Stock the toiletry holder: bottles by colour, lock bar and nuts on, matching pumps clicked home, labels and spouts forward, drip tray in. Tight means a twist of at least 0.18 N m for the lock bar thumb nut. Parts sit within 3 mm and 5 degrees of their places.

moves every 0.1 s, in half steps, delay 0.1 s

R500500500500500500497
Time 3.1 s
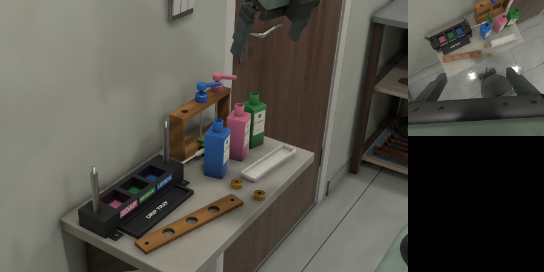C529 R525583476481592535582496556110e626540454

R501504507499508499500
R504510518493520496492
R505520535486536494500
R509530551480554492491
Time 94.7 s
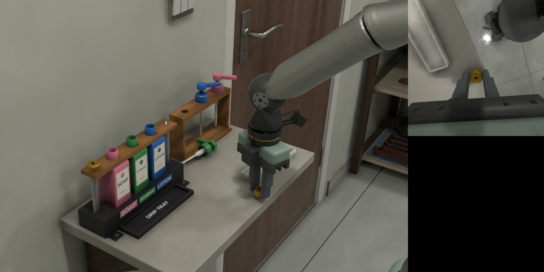C529 R532676507500600500558500419024e597565471

R463430509500476500500
R442434513500464500500
R428440519500456500500e475512537
R422444522500452500500e467516548
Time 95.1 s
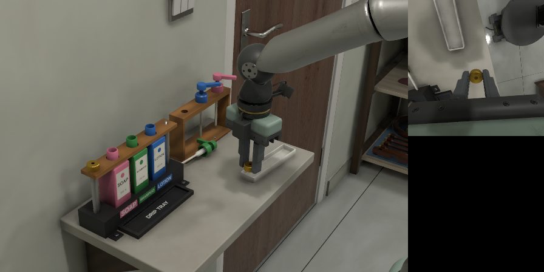C529 R526663508500600500569500427024e597565470

R420452528500452500500
R417456528500452500500
R415460532500452500500
R417462536501452501500
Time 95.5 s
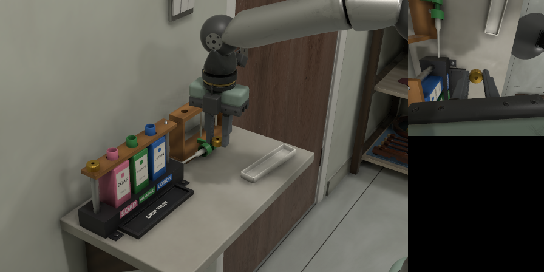C529 R507650514501600500592499461024e588570481

R417464536500452503500
R421466532499454501500
R434476528500462500500
R448486522501472501500
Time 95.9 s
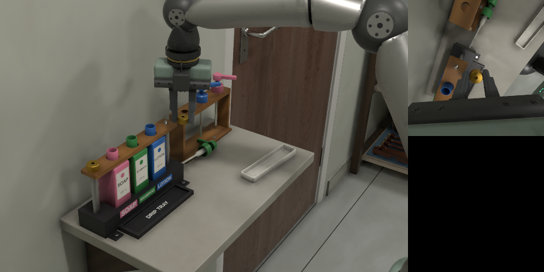C529 R489642522501600500600499496024e574579493

R470502513501484501500
R490514504500494500500
R499510499
R500504500
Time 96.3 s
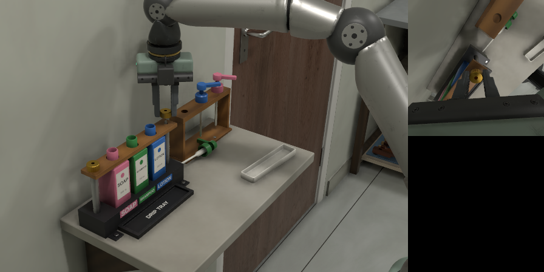C529 R482641525500600500599500511024e567585496

hold
hold
hold
R500504500
R500508500
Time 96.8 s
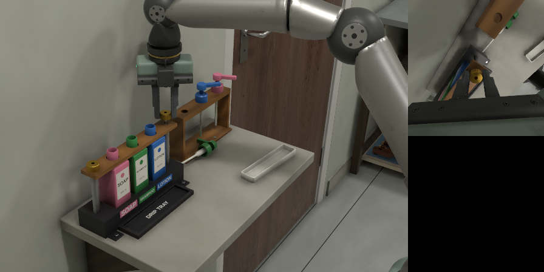C529 R482642525500600500599500511024e567585496

R501510501
R501510501
R500508500
hold
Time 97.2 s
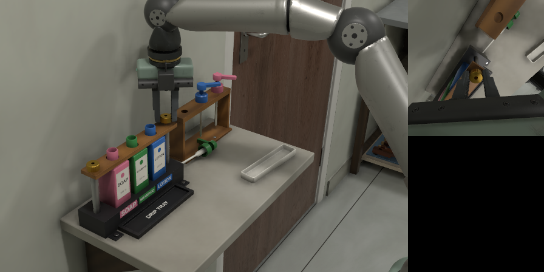C529 R482644525500600500599500511024e567585497

R500502500
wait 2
R500502500500548500500
R500502500500598500500
R500502500500616500500
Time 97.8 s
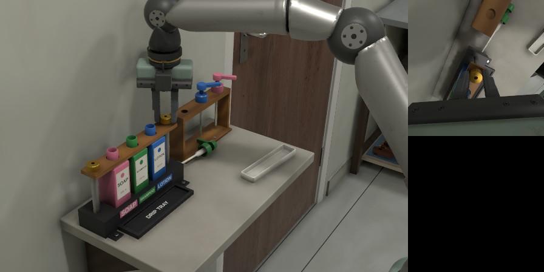C529 R482644525500600500599500486024e567585496

R499502501500616500500
R499502501500616500500
R499502501501616501500
R499502501501616499500
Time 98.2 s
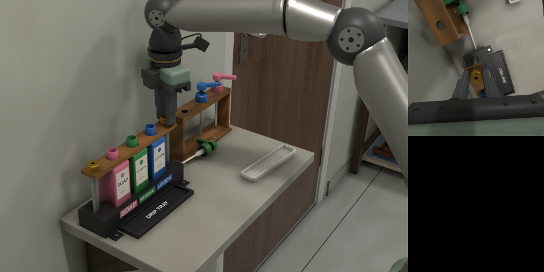C529 R482644525500600500552500414024e566584492

R499502501501616499500
R499502501501616501500
R499502501501616501500
R499502501500616500500
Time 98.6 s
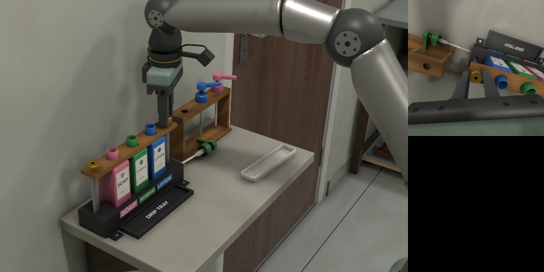C529 R482645525500600500467500406024e564583487

R497502503500616500500
R497504503501616499500
R499504504501618499500
R499504504501616499500
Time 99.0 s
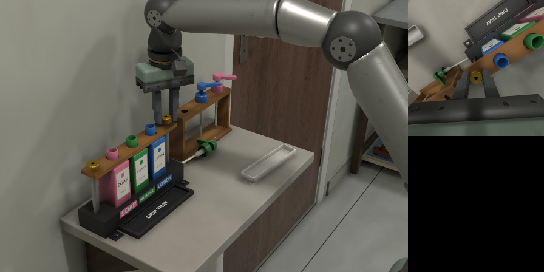C529 R482645525500600499406500465024e562583483

R500504503503616500500
R500504503501616499500
R500504503501616499500e493502490
R500504503501616499500
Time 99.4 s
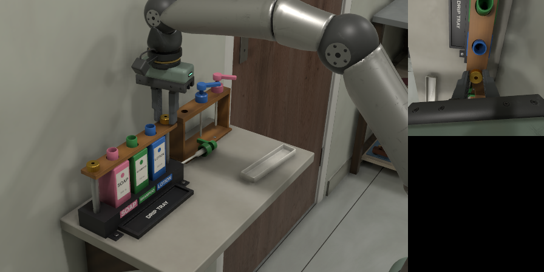C529 R482645525500600500414500550024e560583480

R500504503501608499500
R500502503501568499500
R500504503500516500510
R500504503500456500509
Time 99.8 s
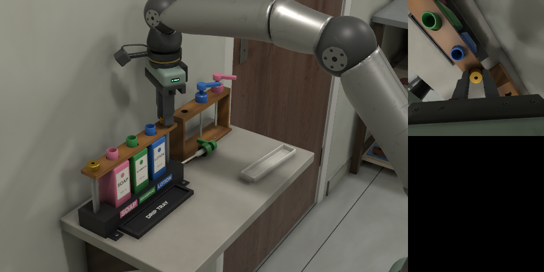C529 R482645525500600500459500591024e558583477

R500502503501406499500
R500498500500386500500
R501498499500384500500
R500500500500384500500
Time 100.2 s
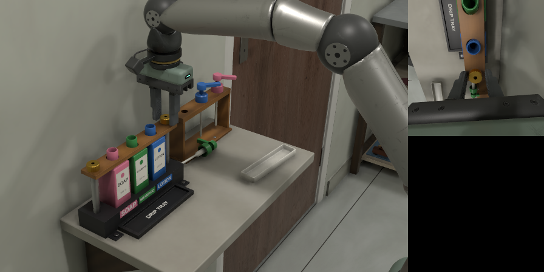C529 R482645525500600500411500545033e559583480

R500500500500384500500
R500500500500384500500
R500500500500384500500
R500500500500384500500
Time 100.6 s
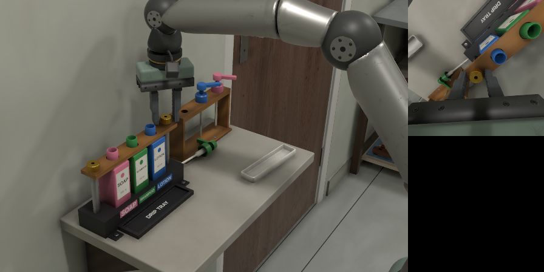C529 R482645525500600500408500460033e562582483

R500500500500386500500
R500500500500386500500
R500500500499384499500
R500500500499384499500
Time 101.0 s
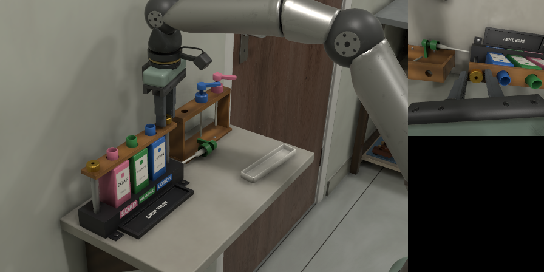C529 R482645525500600500462500408033e564583487

R500500500500384500500
R501500501500384500500
R500500500500384500500
R500500500500386500500
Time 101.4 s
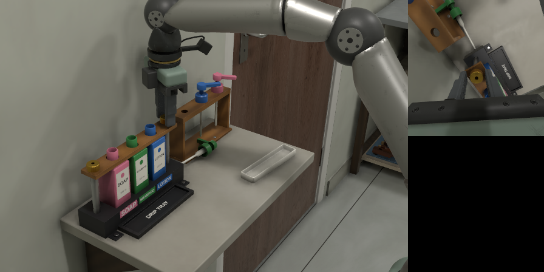C529 R482645525500600500557500418033e565584491

R500500500500386500500
R500500500500384500500
R500500500500392500500
R500500500500432500500
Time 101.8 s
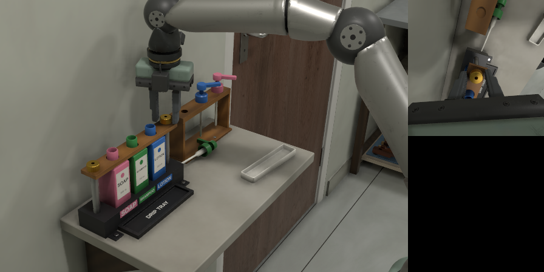C529 R482645525500600500600500490033e567585495

R500500500500484500484
R500500500500546500500
R500500500500594500500e496496490
R500500500500614500500
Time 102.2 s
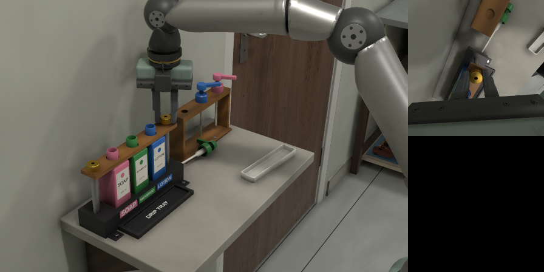C529 R482645525500600500600500495023e567585495

R500500500500616500500
R497500500501616501494
R497500500501616501500
R497500500500616500500
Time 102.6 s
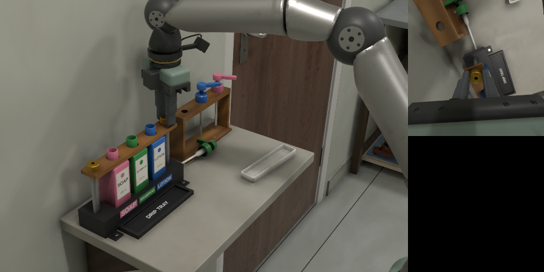C529 R482645525500600500551500414023e566584492

R499500501500614500500
R499500501501616501500
R497502503501616501500
R497502503500616500500
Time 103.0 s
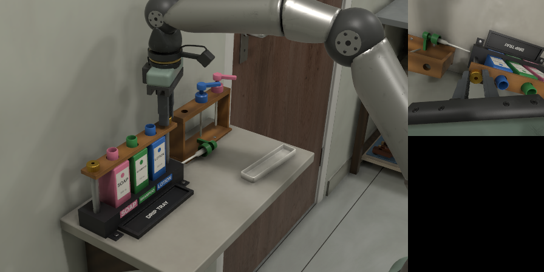C529 R482645525500600500467500406022e564583487

R497502503501616499500
R497502503503616500500
R499502504503616500500
R499502504501616501500
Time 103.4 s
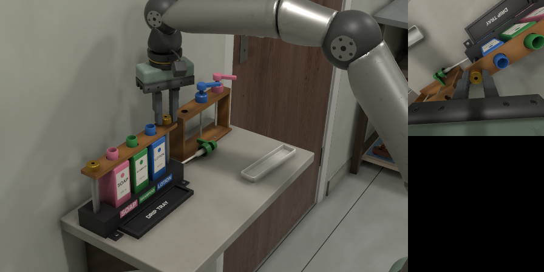C529 R482645525500600500406500466022e562582483

R499502504501616501500
R499502504501616499500
R499502504501616499500
R500502503501616499500
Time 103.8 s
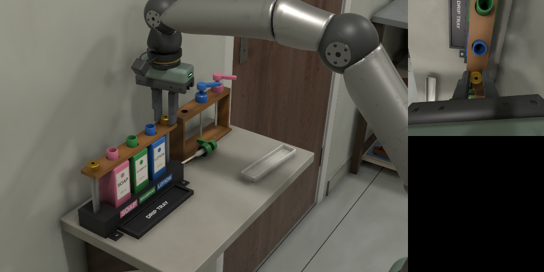C529 R482645525500600499414500550022e560583480

R501502504501608499500
R501502504501568499500
R501500504501524499500
hold
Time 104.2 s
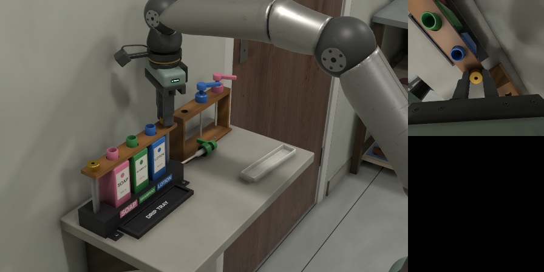C529 R482645525500600500460500592022e558583477

hold
R501500504501450499511
R501500504501402499500
R501500501500384500500
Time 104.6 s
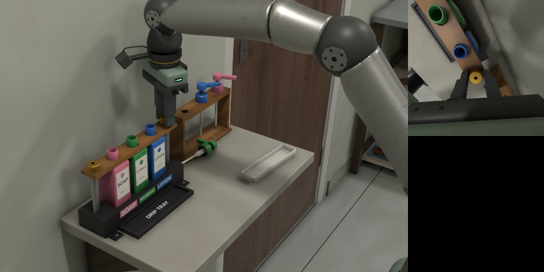C529 R482645526500600500439500579034e558583477

R500500500500382500500
R500500500500384500500
R500500500500386500500
R500500500500384500500
